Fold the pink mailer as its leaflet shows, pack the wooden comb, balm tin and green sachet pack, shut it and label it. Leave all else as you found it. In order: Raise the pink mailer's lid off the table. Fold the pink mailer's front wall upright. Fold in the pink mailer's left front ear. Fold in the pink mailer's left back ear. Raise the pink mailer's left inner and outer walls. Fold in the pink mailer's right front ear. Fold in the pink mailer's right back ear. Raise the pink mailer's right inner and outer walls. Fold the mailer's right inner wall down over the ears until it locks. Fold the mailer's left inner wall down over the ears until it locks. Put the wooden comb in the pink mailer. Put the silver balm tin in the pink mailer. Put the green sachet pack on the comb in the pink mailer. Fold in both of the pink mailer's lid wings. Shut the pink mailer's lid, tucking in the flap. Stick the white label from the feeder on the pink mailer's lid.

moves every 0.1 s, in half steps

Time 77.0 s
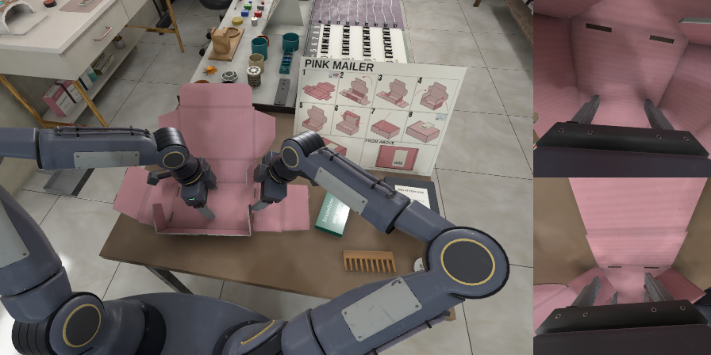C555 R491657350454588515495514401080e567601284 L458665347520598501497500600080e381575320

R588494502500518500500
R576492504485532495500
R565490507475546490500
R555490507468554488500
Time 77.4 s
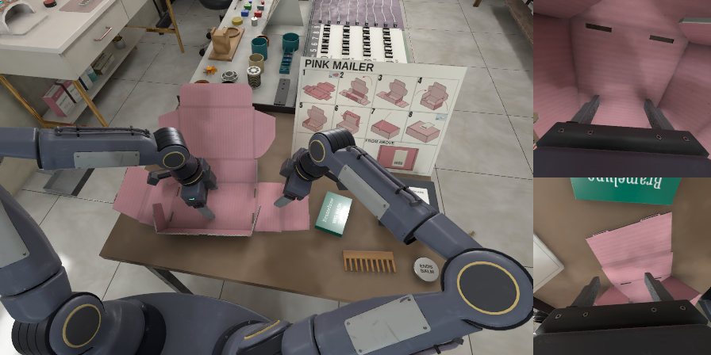C555 R507655351462591515469503405080e568596274 L458665347520598501497500600080e381575320

R548490506468558488500e469458504
R537494505471560488500e470464505
R525500501477560489500e468466507
R516506499479560489500
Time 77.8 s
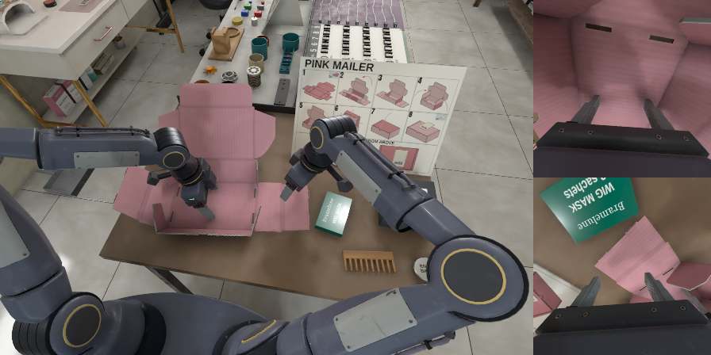C555 R514654351475596510430490429080e561588275 L458665347520598501497500600080e381575320

R510512499479562489500
R507514499481564488500
R504514499482562489500
R502518496482562489500e480490523
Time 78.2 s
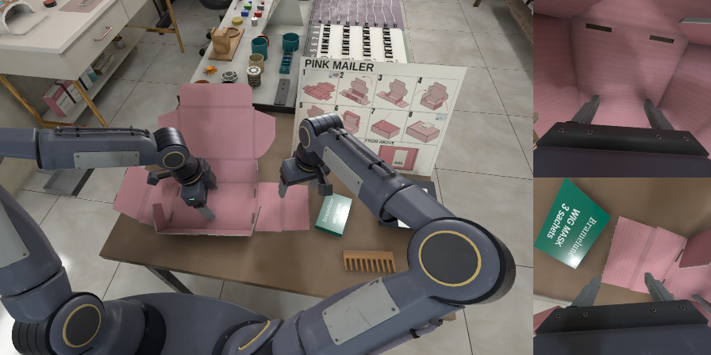C555 R515657351487599505405489470080e555582278 L458665347520598501497500600080e381575320

R502522496485556489500e486496526
R500530497488540492500
R496534498493524495500
R492530500
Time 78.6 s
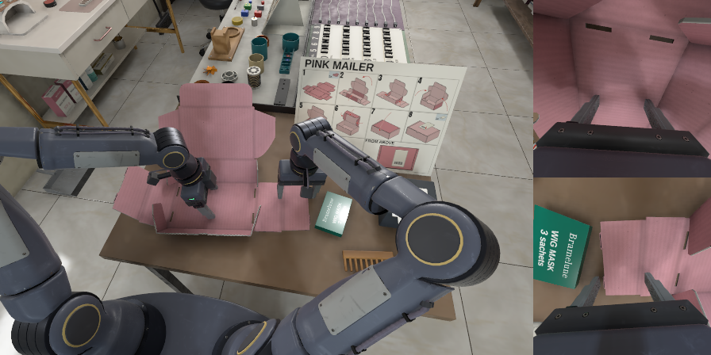C555 R515664351493600500400493497080e553582284 L458665347520598501497500600080e381575320

R492520500
R492510500500500500500
R489502499
R483502499
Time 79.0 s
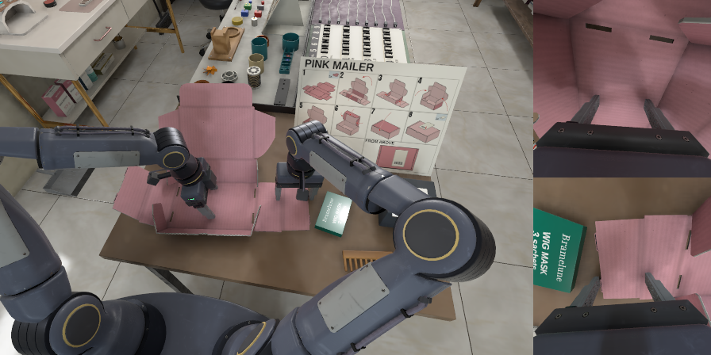C555 R514666351494600500400494497081e552583285 L458665347520598501497500600080e381575320

R482502498
R482500498
hold
hold
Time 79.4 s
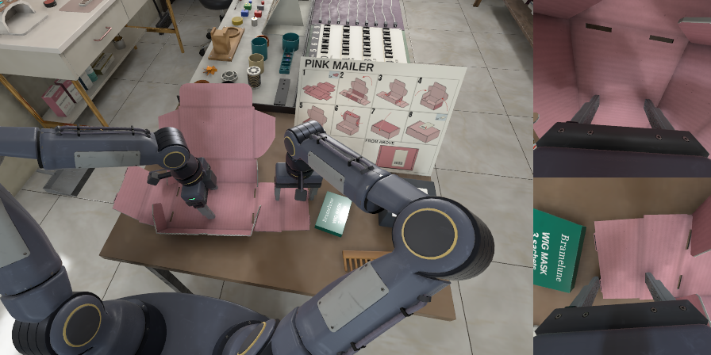C555 R514666351496600500400496498082e552582285 L458665347520598501497500600080e381575320

R493498498500506506500
R503496495500514506500
R501498475
R495500459
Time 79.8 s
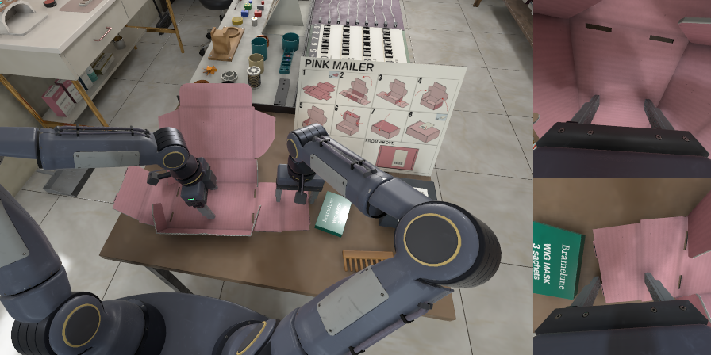C555 R514665347494600501400494504080e552581283 L458665347520598501497500600080e381575320

R486502469
R484502488
R486498499
R489490499
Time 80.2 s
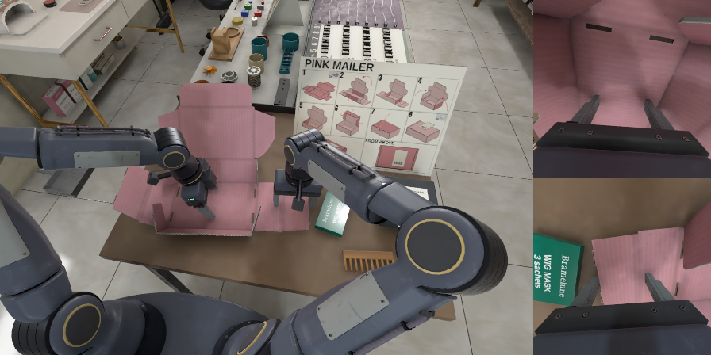C555 R513665345494600501400494504081e551579280 L458665347520598501497500600080e381575320

R489478499500500508500e505502490
R486468499499500514500e508502482
R480462499500500518500e505498482
R473456500500500518500e501494483
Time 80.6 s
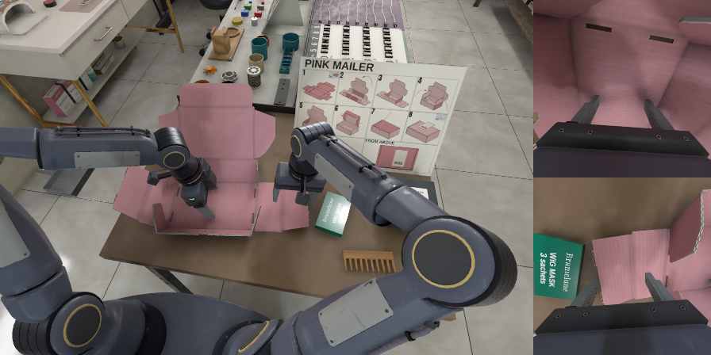C555 R512658345487599501401486504082e551578277 L458665347520598501497500600080e381575320

R462454499499500517500e498494489
R452454500501500516500e496496496
R442462501501500516500
R445476501499500514500
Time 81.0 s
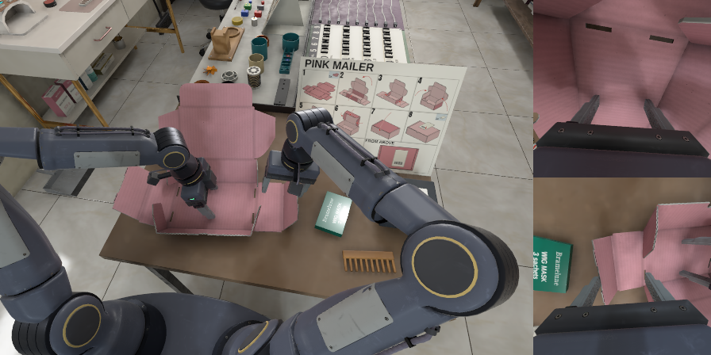C555 R504649345479598502402479504081e550577275 L458665347520598501497500600080e381575320

R487494498499500511500
R537512496499500511500
R561534496
R560550498501500507500
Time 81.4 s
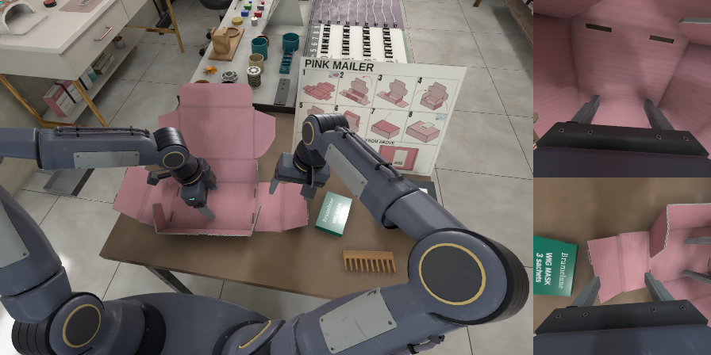C555 R511653345474596501404474504080e552578273 L458665347521598501497500600080e381575320

R537560499
R514556501e522524513
R500534500
R500512500
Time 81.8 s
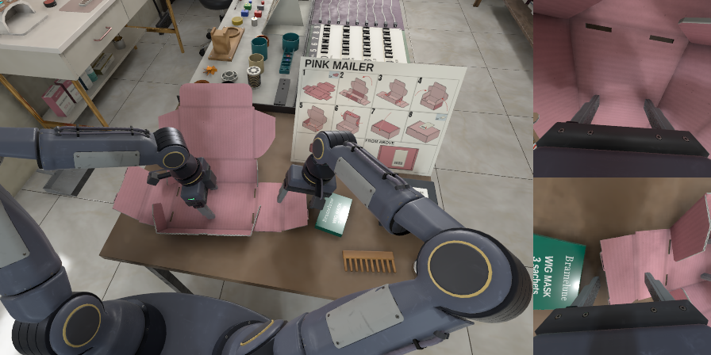C555 R514662345472596502404472504080e556582274 L458665347520598501497500600080e381575320

hold
hold
R493498501499500501500
R487496501500500506500
R487484501501500513500
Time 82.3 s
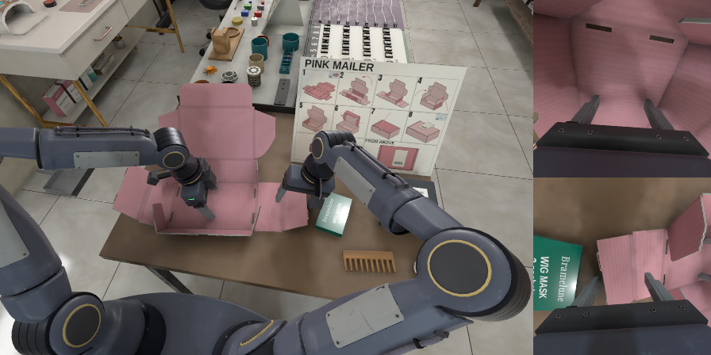C555 R513662345470595501405470504080e557582274 L458665347520598501497500600080e381575320

R490472501502500520500
R489464502501500526500
R480468502501500528500
R459494502501500531500
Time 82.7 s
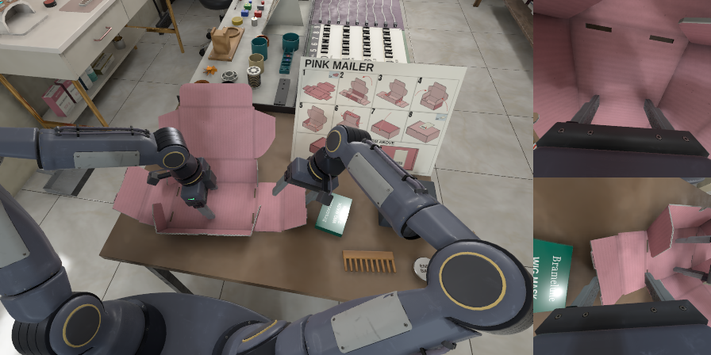C555 R509655345452588502412452504080e559584271 L458665347520598501497500600080e381575320

R440516502501500531500e530542516
R439516504500500521500e521532521
R449502503
R466488501
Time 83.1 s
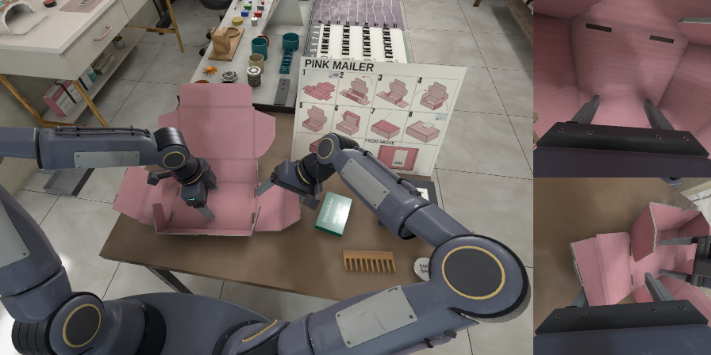C555 R498657346442581502419442504081e563589275 L458665347520598501497500600080e381575320

R479478500
R479468500500500497500
R473462500500500492500
R462460502499500487500
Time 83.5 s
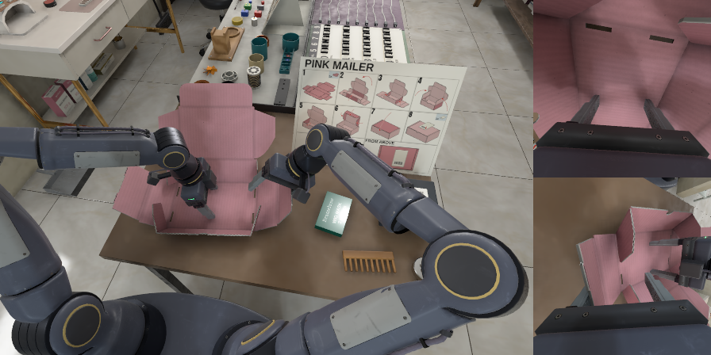C555 R494650346446584502416446504080e559585275 L458665347520598501497500600080e381575320

R452460503499500487500
R443464502
R442472504500500497500
R462484502
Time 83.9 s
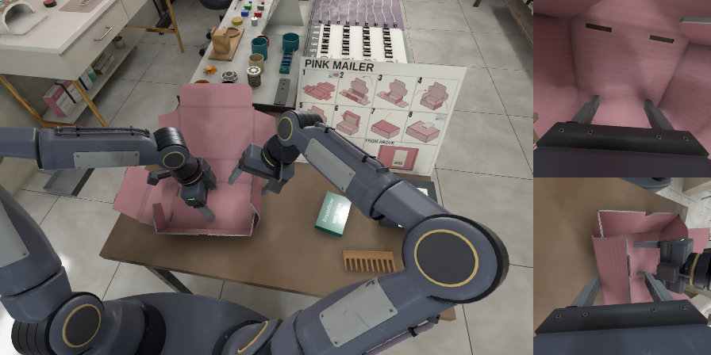C555 R482644346450587502413450504080e552580279 L458665347520598501497500600080e381575320

hold
hold
hold
R534502499e515508484
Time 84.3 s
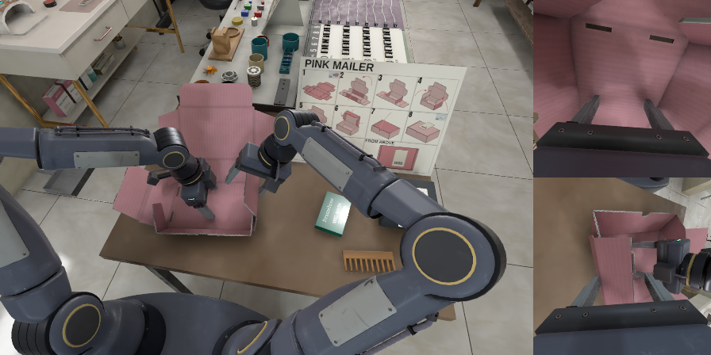C555 R482644346450586502414450504080e552580280 L458665347520598501497500600080e381575320

R570502497501500501500e523510469
R588494496500500506500
R582484496501500510500
R580476496501500516500
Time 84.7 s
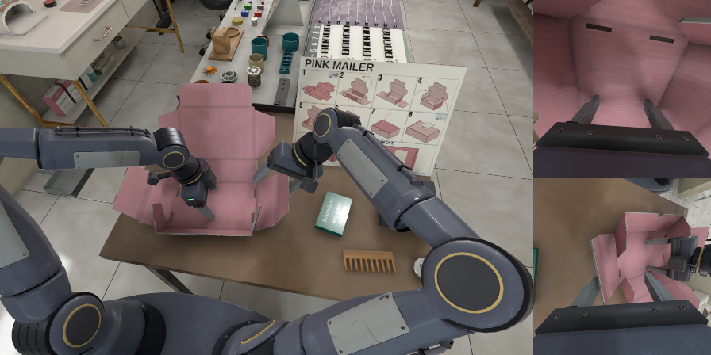C555 R500642346445584503417445503080e557582272 L458665347520598501497500600080e381575320

R575470497500500518494 L499516501500500500500
R577474496500500521500e531528475 L497492497500506500500
R575486494500500521476e537536478 L493464495500510500507
R574510490502500517500 L479436495501512501500
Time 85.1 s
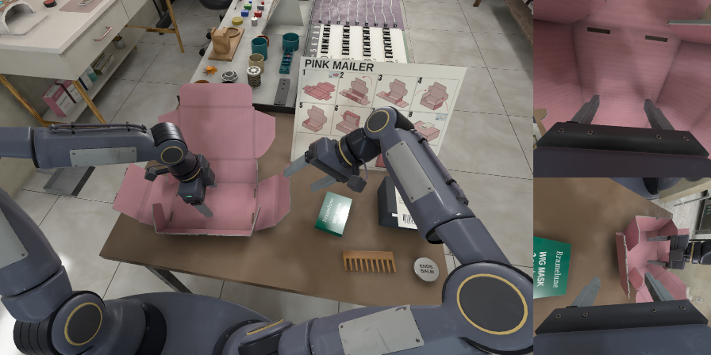C555 R517638345433574503426433503080e563587266 L457660347520598499502500600081e380575318

R563528487501498510500 L462428496504510504518
R539524489 L446432500504508507500
R510510496499500501500 L442438504502506509517
L435438505502504509500
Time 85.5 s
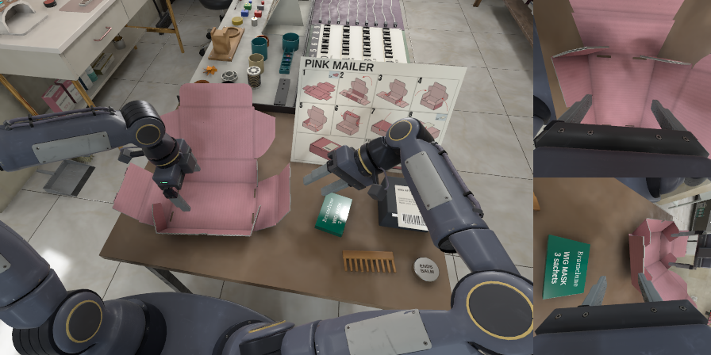C555 R524642344430572503429430503056e567591264 L446646348515599501508498600107e374570307

L432444505502504509503
L426468504503504506500
L422490505501502504500
L438516502
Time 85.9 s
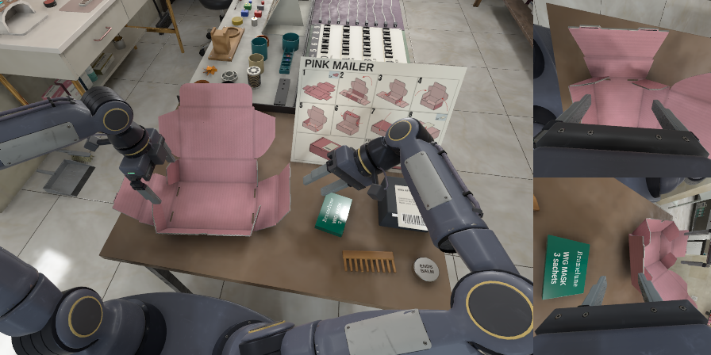C555 R524642344430572503428430503056e567591264 L431640349511599502510497599110e370566295

L462532499
L483532499
L494522500501500501491
L500516497
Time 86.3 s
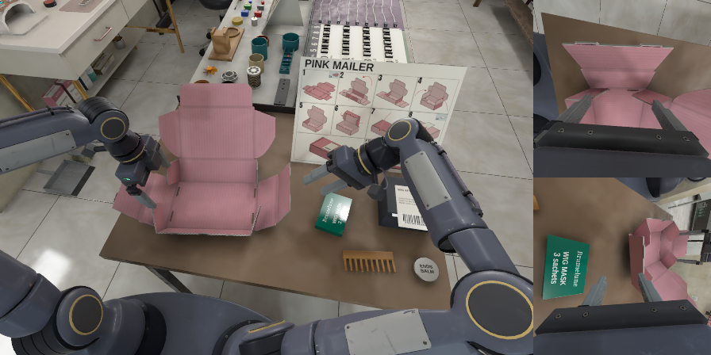C555 R524642344430572503428430503056e567591264 L428646349510599503510496599110e369566294

L504514496499498501470
L506516495497496503500
L506518495497496503460
L504520496497498503471
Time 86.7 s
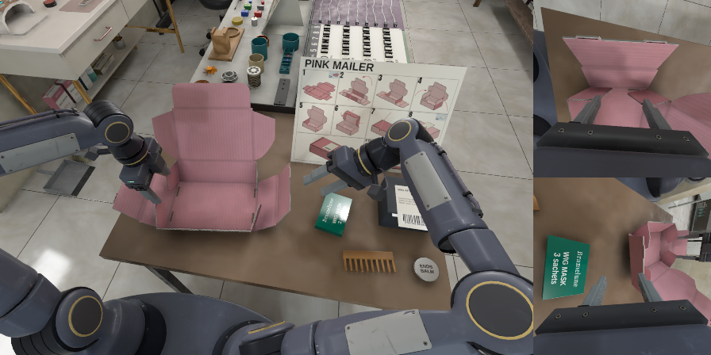C555 R524642344430572503428430503056e567591264 L429647348509600503508496600068e369566295

L504518496497498503470
L504518496497498503500
L504516496497498503491
L504520496497498503500
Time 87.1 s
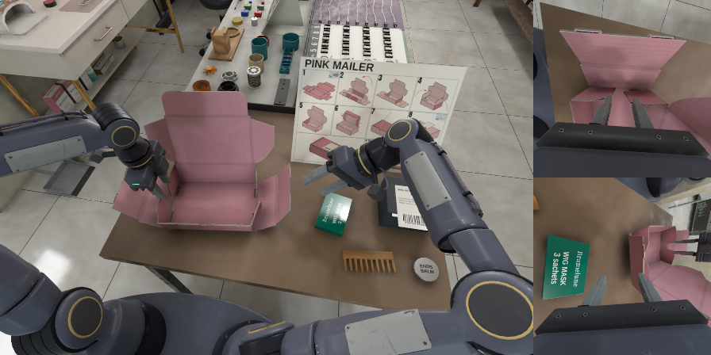C555 R524642344430572503428430503056e567591264 L430649348507600503507497600037e370567297

L504518496496498501500
hold
hold
hold
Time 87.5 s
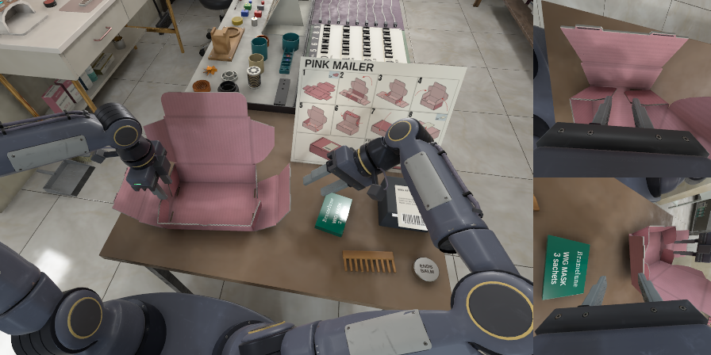C555 R524642344430572503428430503056e567591264 L431649348507600502506498600036e370567298

R475528499500500500497
R452556497
R442568498
R442558501
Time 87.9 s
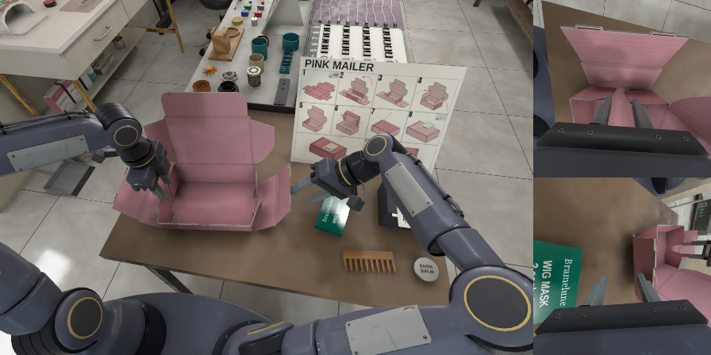C555 R514653343430572502428430503053e568593266 L431649348507600502506498600036e370567298

R435520502e498502518
R428480503500500497500e485482513 L500518497499498501482
R425460503502500490500e469464514 L502528493
R428460503502500485500 L503538489496498501500
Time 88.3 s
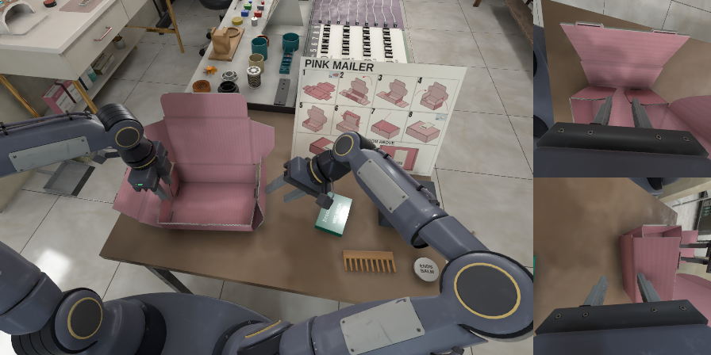C555 R499650344434575503425434503053e565590270 L431649348506600503505497600034e370567299

R429468507507500478500 L501540489494498503500
R430478514514502474500 L498540486
R435494518520502474500
R451512517523504477496 L495522488
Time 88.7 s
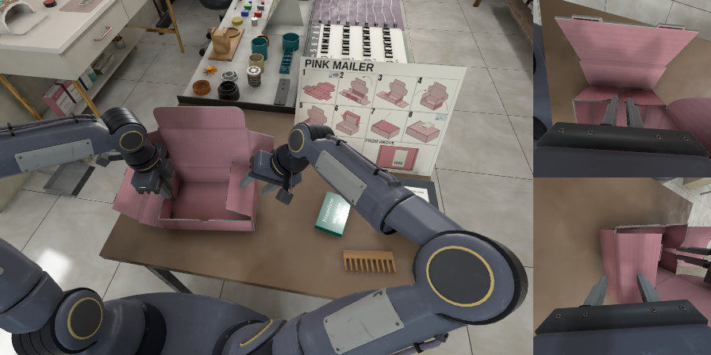C555 R486647347448585512414448497053e554580273 L432652348505600501505498600015e371568300

R472522517524504476500
R491526516526506475492
R501526513527508473500
R502524509524508473495
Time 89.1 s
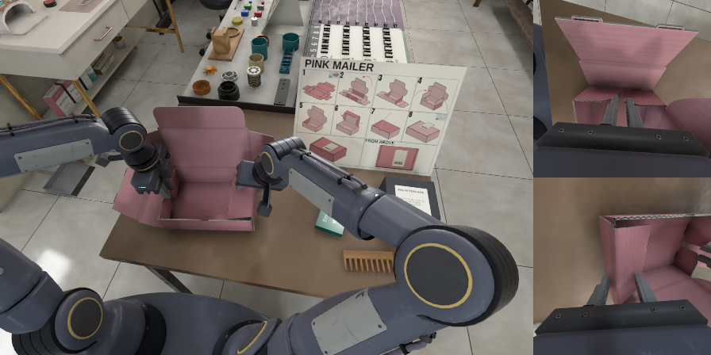C555 R484652351466589531406466493041e547573273 L432652348506600502505498600015e371568300

R504522504524508473500
R503522503524510473494
R503520500523512474496 L495520488
R501520499523514474500 L495516488
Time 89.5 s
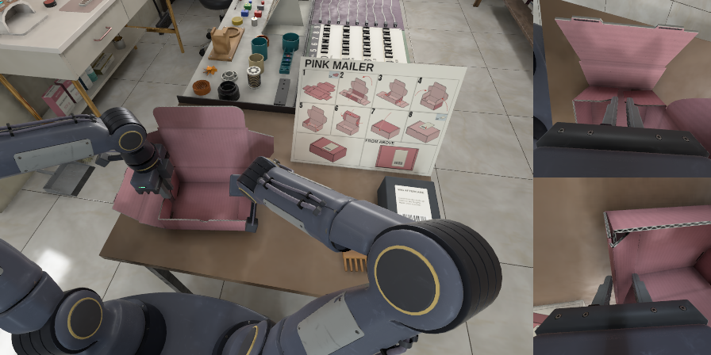C555 R484657351486587548401486497035e537568271 L432652347506600502505498600015e371568300

R504522499523514474500 L495514488
R506520500523514477477 L494512490
R510514499514510485500
R516508499506506492463
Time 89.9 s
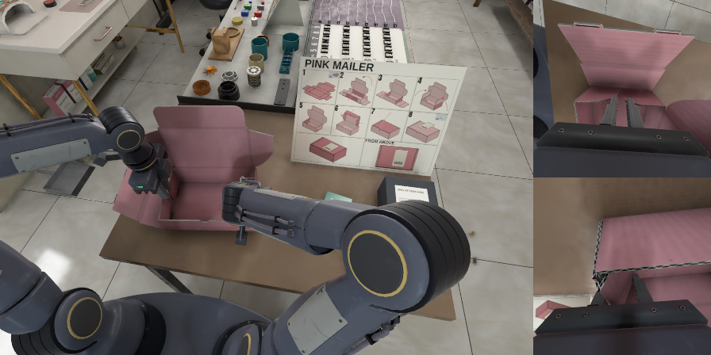C555 R485660351501580559400499503036e532566275 L431651347506600501505499600016e370568299

R516502499
R514496501 L499514493
R504494502
R499492501
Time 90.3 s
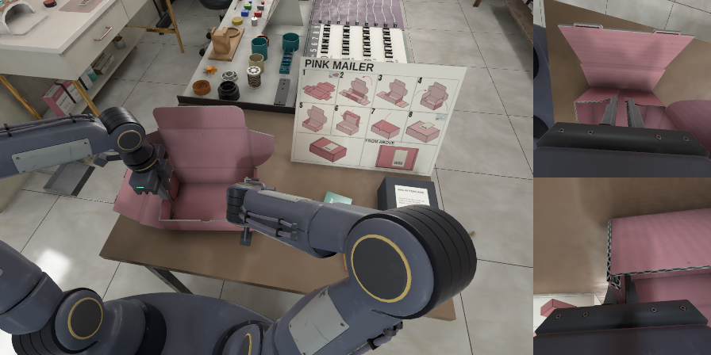C555 R488660351502580560400500503008e532566274 L431651347505600501505499600017e371568299

hold
hold
hold
hold
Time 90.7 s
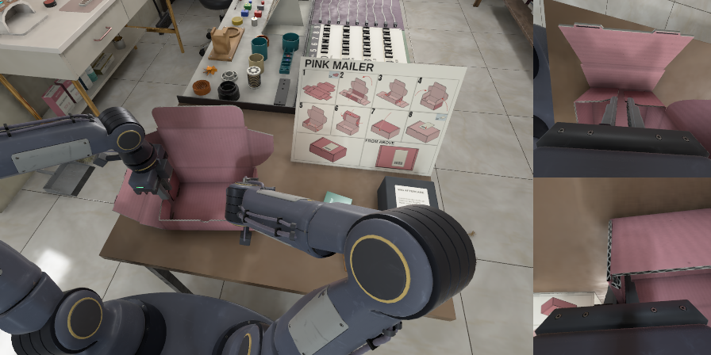C555 R488660351503580560400501503008e532566274 L431651347505600501505499600017e370568299

hold
hold
hold
R497506500
